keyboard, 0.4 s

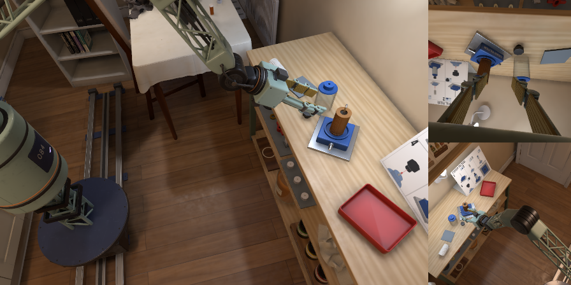R 271 732 683, 83 55 10, -12 -1 99, 76. Camera 887, -9 81 58, 99 11 0

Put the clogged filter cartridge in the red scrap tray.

> r16 s50 e2
